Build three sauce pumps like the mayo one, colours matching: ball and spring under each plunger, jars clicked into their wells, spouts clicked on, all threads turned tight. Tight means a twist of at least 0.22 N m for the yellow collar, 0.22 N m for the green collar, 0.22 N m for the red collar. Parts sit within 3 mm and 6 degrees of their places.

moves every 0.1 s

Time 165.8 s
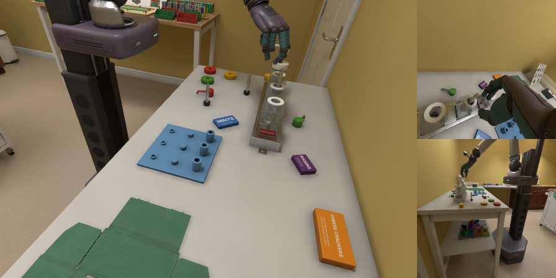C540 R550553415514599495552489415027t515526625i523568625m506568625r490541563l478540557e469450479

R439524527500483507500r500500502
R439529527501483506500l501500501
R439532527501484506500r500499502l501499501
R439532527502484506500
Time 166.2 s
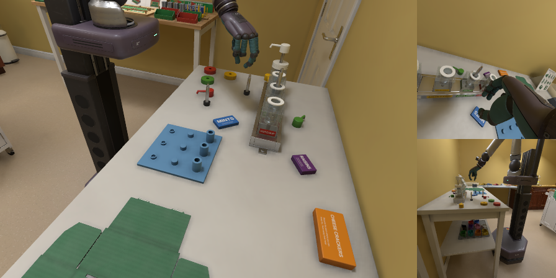C540 R530562423508600497568493427026t515526625i523568625m506568625r490541565l479540559e461447482

R439532527501484506500e493504520
R442531525502485506500e500509522
R454531520502488504500e513517524
R469531513502492503500e524523522
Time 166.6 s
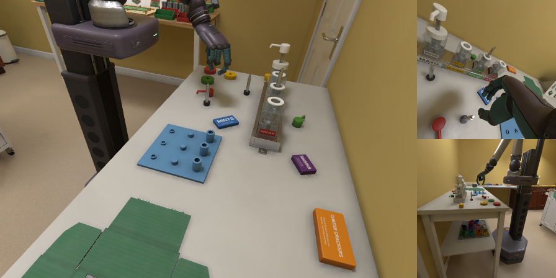C540 R512572431502600499579498439026t515526625i523568625m506568625r490540566l479539559e460449489

R483526507e526523517
R492519502500498501500
R497511500
R498505499
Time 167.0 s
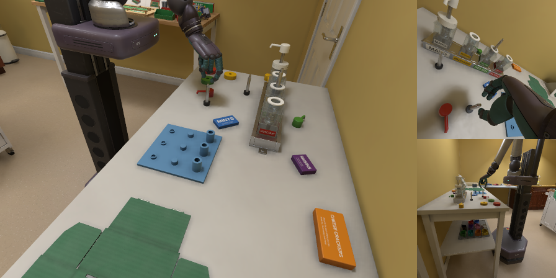C540 R507579433500600500582500442026t515526625i523568625m506568625r490540566l479539559e468456495

hold
hold
hold
R499510500
R499521500
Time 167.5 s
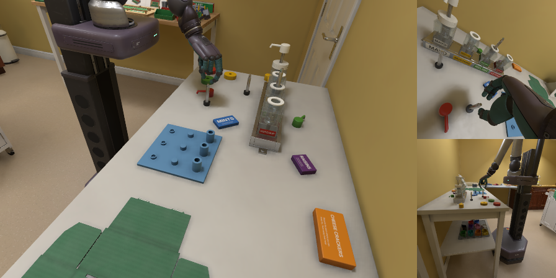C540 R507580433500600500582500442026t515526625i523568625m506568625r490540566l479539559e469458496

R499533499501500500500
R499538499
R499534499
R499525499e524536512
